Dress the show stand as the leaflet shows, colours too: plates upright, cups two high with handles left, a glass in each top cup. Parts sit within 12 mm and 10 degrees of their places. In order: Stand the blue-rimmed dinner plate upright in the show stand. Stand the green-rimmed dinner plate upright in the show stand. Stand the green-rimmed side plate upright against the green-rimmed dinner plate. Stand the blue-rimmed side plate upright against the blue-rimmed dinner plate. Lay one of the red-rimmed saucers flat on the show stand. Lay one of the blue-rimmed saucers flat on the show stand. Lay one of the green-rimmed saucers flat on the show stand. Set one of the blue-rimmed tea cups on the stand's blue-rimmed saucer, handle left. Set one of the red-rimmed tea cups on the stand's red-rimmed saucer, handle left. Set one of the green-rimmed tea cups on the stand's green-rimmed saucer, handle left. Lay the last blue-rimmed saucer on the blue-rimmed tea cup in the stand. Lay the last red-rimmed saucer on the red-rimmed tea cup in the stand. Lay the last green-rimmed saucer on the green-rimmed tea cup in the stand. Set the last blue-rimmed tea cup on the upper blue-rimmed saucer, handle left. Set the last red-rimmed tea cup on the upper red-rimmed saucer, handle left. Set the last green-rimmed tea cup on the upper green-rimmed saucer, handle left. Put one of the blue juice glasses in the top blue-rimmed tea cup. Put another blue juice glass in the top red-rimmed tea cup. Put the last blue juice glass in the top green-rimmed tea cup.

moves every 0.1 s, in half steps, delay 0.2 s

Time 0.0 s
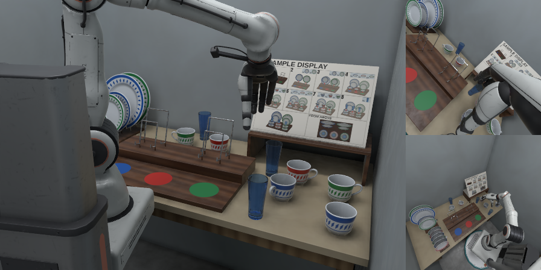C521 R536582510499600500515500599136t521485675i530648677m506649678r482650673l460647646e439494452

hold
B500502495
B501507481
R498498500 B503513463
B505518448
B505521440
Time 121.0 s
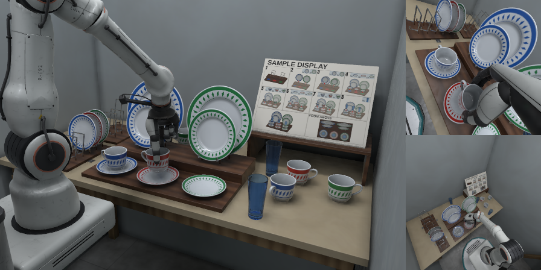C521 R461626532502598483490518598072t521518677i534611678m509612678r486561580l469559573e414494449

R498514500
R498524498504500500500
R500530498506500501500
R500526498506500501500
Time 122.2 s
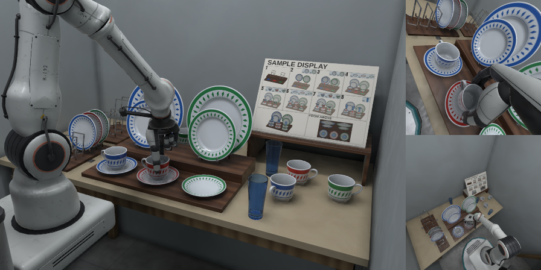C521 R461634532501599487490513599076t521516677i534614678m509614678r486561580l469559573e417495453

Rt500493500i500509500r500497508l500499504
Rr500499504l502496505
Ri499502500r500500503l501497505
R500490498r500500503
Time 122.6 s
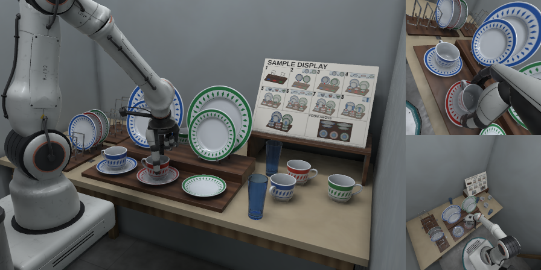C521 R461634532501599487490514599096t521507677i534625678m509625678r486559586l469557577e417495453

R500482498
R500468500r500500503l501501502
R500454500r500500503
R502446498l500501502
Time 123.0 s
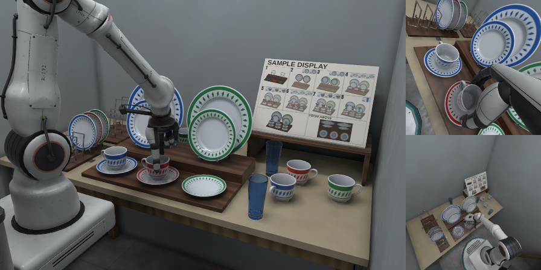C521 R461632532501599487490513599097t521507677i533626678m509625678r486559590l470554582e416495452

R511446495500504500500t500499500i500501500m500502500r500499502
R533454487500510500500
R556466477498516502500r500499501
R581478470498522502500r500499501
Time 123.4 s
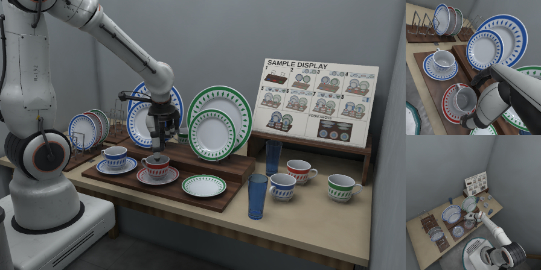C521 R463620532502599487492513599098t521507677i533626678m509626678r486558593l469555584e411494446

R600484465498524500500
R608488462498524500500
R608492460498524500500
R608494464500524498500
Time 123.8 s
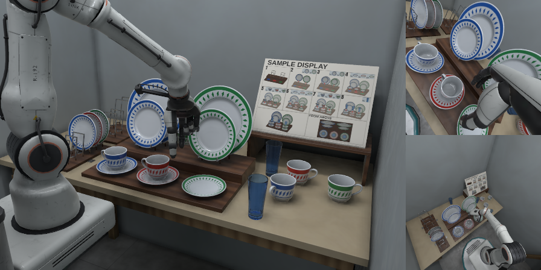C521 R481616525498599487508513599099t521506677i533627678m509627678r486557594l469555584e413494446

R608494466500522496500
R607496470498522496500
R611498475498522496500
R610502481500520496500
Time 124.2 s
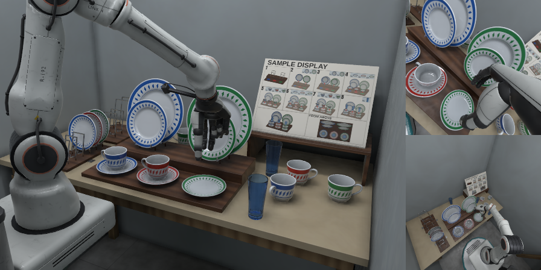C521 R504614518496599488525513596099t521506677i533627678m509627678r486557594l469555584e422496450

R612504485500520496500
R612506489500520496500
R611506491503520494500
R611508493503520494500
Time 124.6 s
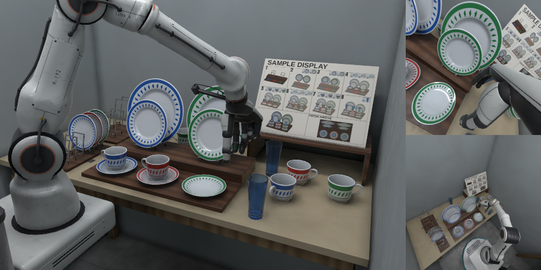C521 R529615514494599488540513591099t521506677i533627678m509627678r486557594l469555584e436500453

R611508493503520494500
R613508495503520494500
R613508493503520492500
R611510495505522492500
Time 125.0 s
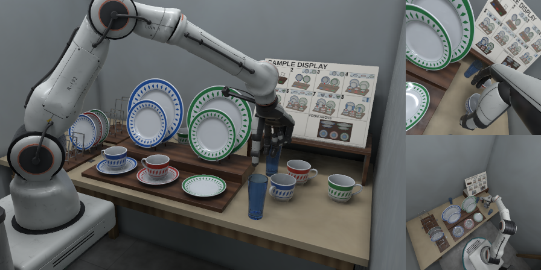C521 R553617512494599491553511584099t521506677i533627678m509627678r486557594l469555584e451508456

R611512495505522492500
R611512495505520492500
R611514493505520492500
R609516493505522490500
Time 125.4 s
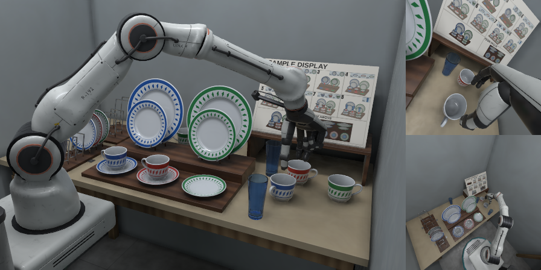C521 R577620511495600494566508574099t521506677i533627678m509627678r486557594l469555584e466519458

R607518492505522490500
R601522494505524490500
R591528493505524492500
R565526496505518494500
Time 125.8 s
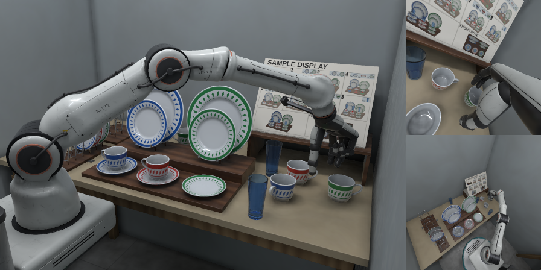C521 R601623509497600497578504563099t521506677i533627678m509627678r486557594l469555584e480537459

R538518498503510494500
R518508502501506494500
R506502503500502496500
hold
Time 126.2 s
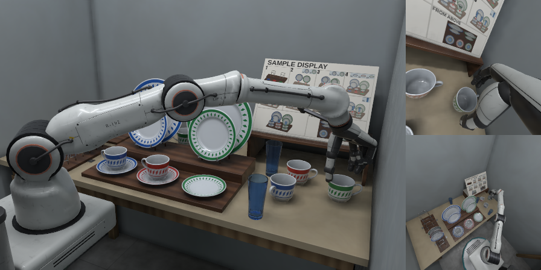C521 R613629508499600500584501554099t521506677i533627678m509627678r486557594l469555584e488555460

hold
hold
hold
R496496500
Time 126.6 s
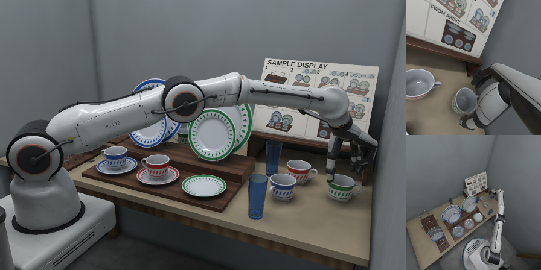C521 R614629508500600500585500553099t521506677i533627678m509627678r486557594l469555584e488556461

R496496502
hold
hold
hold
R496504500500502500500
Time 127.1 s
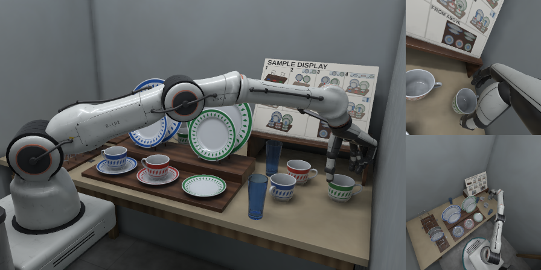C521 R614629509500600500585500553099t521506677i533627678m509627678r486557594l469555584e488556461

R496512500500506500500
R496522502500508498500
R496528502500508498500
R496532502500506500500
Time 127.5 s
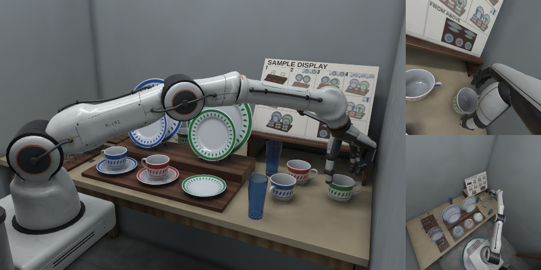C521 R614631509500600500586500551099t521506677i533627678m509627678r486557594l469555584e488555461

R498528500t500502500i500498500m500497500
R498520500t500508500i500493500m500492500
R498510500t500511500i500489500m500488500
Rt500511500i500489500m500488500
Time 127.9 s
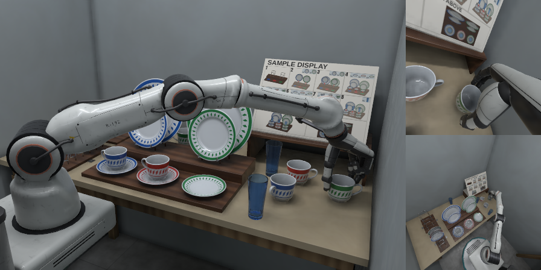C521 R613638509500600500588500548097t521507677i533625678m509625678r486557594l469555584e488556462

Rt500510500i500489500m500488500
Rt500509500i500495500m500495500
Rt501500500i500500499m500499500
Rt501506500i500498500m500497499r500500497l501500498
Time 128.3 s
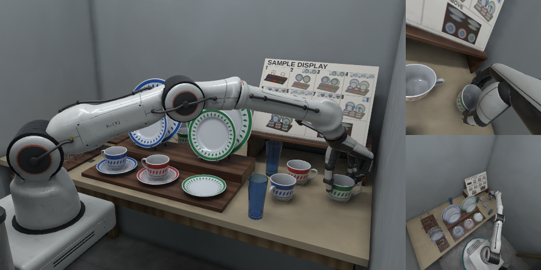C521 R613639509500600500588500548073t521518677i533612678m509612678r486557594l469555584e488556462

Rt501512498i500494499m499494498r500500496l501501496
Rt500515498m499493498r500500496
Rt500516498i499491499m500491498r500500496l501501496
Rr500500496l501501497
Rr500501496l501501497
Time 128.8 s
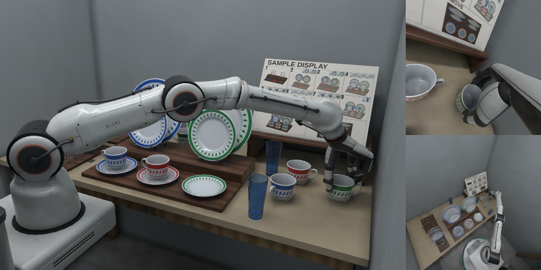C521 R613639509500600500588500548071t522519676i534612678m509612678r486557590l470556581e488556462

Rr500501496l500501497
hold
Rr500501496l500501497
hold
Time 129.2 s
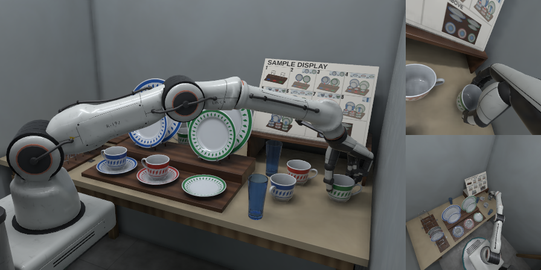C521 R613639509500600500588500548071t521519676i534612678m509611678r486558585l470558577e488556462

R498494500r499501497l500501497
R496490500
R494482499500502500500r499502498
R492472501500508500500
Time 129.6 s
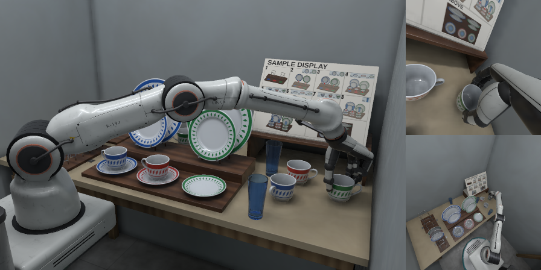C521 R614639509500600500588500548071t521519676i534612678m509611678r486559581l469559573e488556462

R486464503500518500500
R478458504500528502500
R471456505500534502500
R467460505500536502500
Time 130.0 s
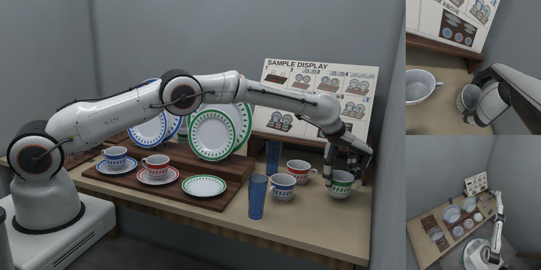C521 R612634510500600500591500542071t521519676i534612678m509611678r485560580l469559572e486551463

R461464506500538502500
R457466506498538502500
R453466506498538502500
R451466503500540502500
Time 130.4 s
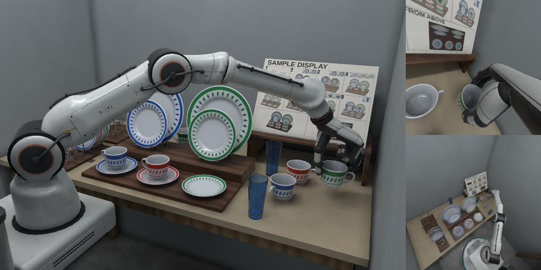C521 R606626511498600502599501516071t521519676i534612678m509611678r485560580l469559572e479539466

R449468503500540502500
R449472503498538502500
R450476501498538502500
R448478499498540502500
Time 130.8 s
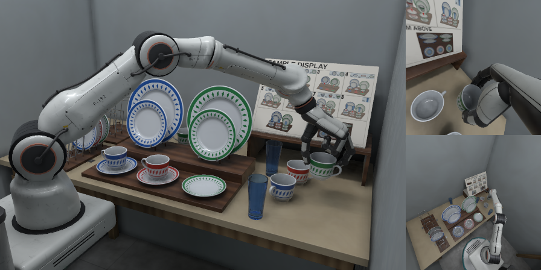C521 R596620512498600503599502487071t521519676i534612678m509611678r485560580l469559572e471529469

R446480497498540502500
R446482499498538502500
R448486499498538500500
R448488499498540500500
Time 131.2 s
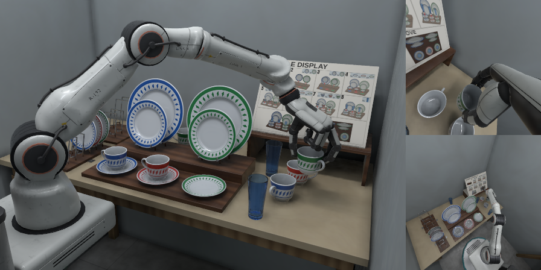C521 R586615512499600503591502459071t521519676i534612678m509611678r485560580l469559572e465524472

R444492499498540502500
R444494497498538502500
R444498499500538502500
R444500499500540504500
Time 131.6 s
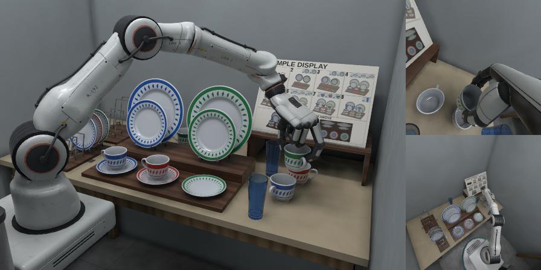C521 R575613512501600503575501434071t521519676i534612678m509611678r485560580l469559572e461521474

R444500499500540504500
R444502499500538502500
R442504498500538502500
R442506498500540502500
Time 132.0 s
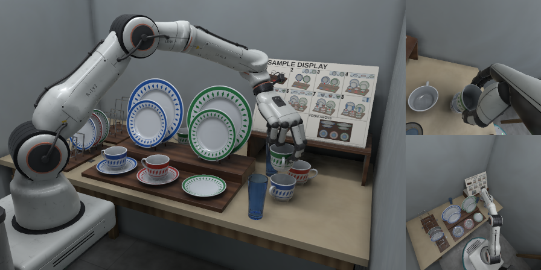C521 R563613512502600503553501415071t521519676i534612678m509611678r485560580l469559572e458521477

R444506501500540504500
R444508501502540504500
R446510499502538502500
R446510499502538502500
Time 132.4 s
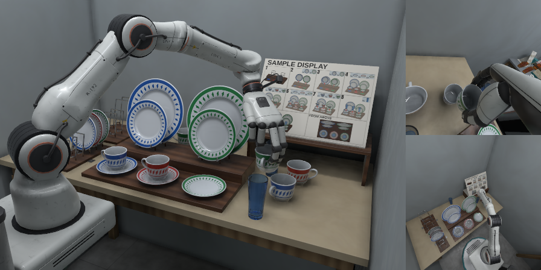C521 R552614512503600502526502404071t521519676i534612678m509611678r485560580l469559572e457521480

R446510501502540504500
R444512501502540504500
R444514501500540504500
R446512501500540504500
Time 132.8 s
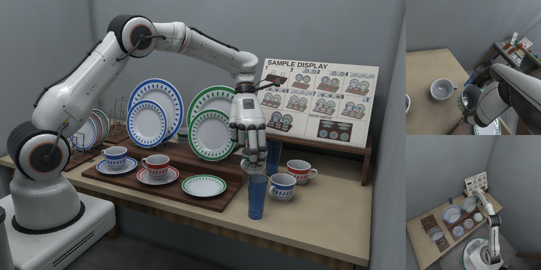C521 R541616512504600503498503400071t521519676i534612678m509611678r485560580l469559572e456521481

R446512501502540504500
R446512499502538504500
R446512499500538504500
R450510501500540504500
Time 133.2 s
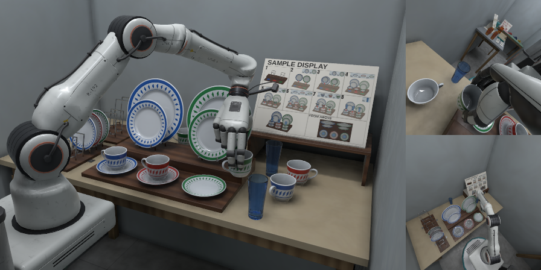C521 R529619512504600502469503405071t521519676i534612678m509611678r485560580l469559572e456522481

R450508501502540504500
R452506499502540502500
R452504499502538502500
R456504502502538504500
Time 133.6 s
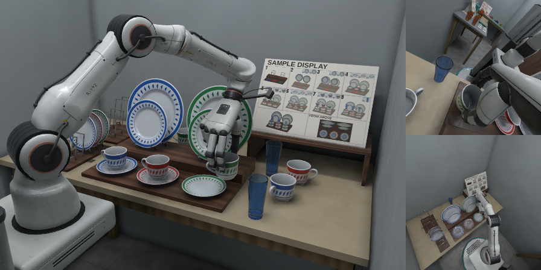C521 R519622513503600501442503418071t521519676i534612678m509611678r485560580l469559572e456521481

R458504502500538504500
R462504502500538504500
R466504501502538504500
R472504499502536504500
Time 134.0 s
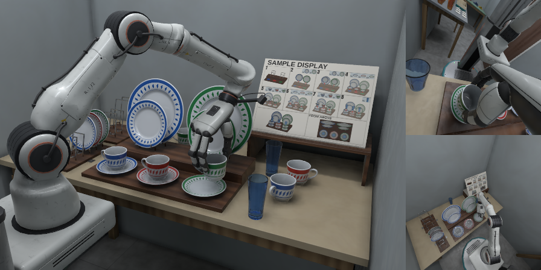C521 R509623513502600500421502438071t521519676i534612678m509611678r485560580l469559572e455519478

R478504500500528504500
R486502501500518502500
R492500499502510502500
hold
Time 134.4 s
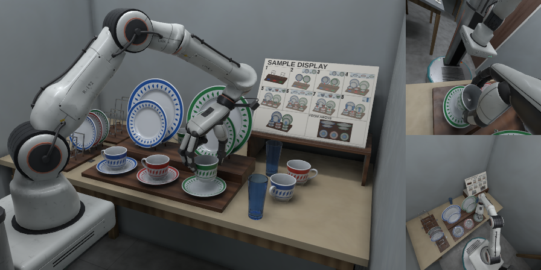C521 R503624513500600499408500460071t521519676i534612678m509611678r485560580l469559572e455517476

hold
hold
hold
R498498496
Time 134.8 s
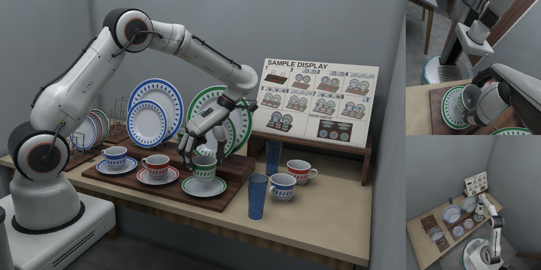C521 R502625514499600500407499464071t521519676i534612678m509611678r485560580l469559572e455517475

hold
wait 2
R500504500
R500514500500502498500
R500524500
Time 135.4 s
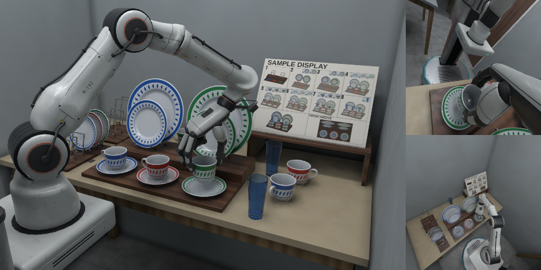C521 R502625513499600500407499464071t521519676i534612678m509611678r485560580l469559572e455517475

R500528502
R500524502
R500518500t501512499i499494500m500493499
R498510498t500504500i500498500m500498500
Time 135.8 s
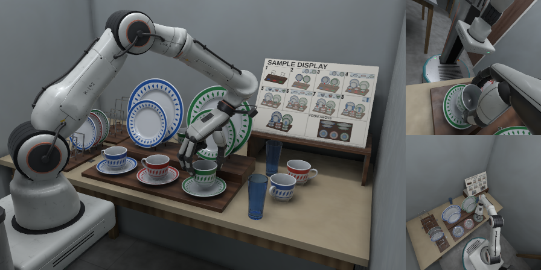C521 R502630514500600500406500465071t521519676i534612678m509611678r485560580l469559572e457519476

R498504498t500499500i500501500m500501500
Rt500499500i500501500m500501500
Rt500499500i500502500m500502500
Rt500498500i500502500m500502500
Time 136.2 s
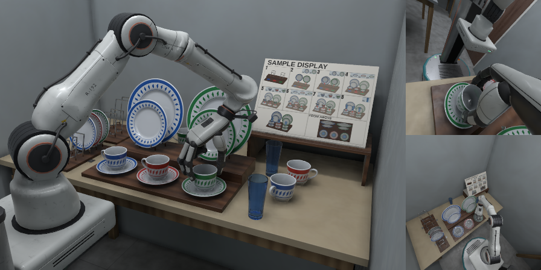C521 R503633514500600500406500465073t521518677i534613678m509612678r485560580l469559572e457520477

Rt500495500i500506500m500506500r500499502l500499502
Rt500490500i500511500m500511500r501496504
Rm500510500r500498508l501497507
Rt500495500r500499506l501498505
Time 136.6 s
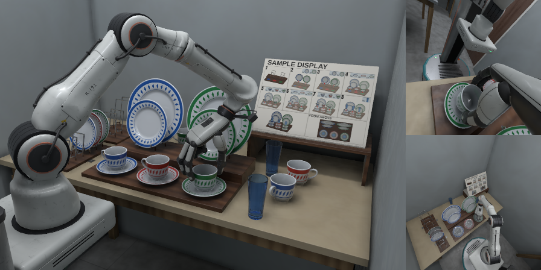C521 R503633514500600500406500465079t521515677i534616678m509616678r486560580l469559573e457520477

Rr500500504l501497505
R498494498r500500503l501498504
R498488498r500500503
R498474500r500500503l501500502
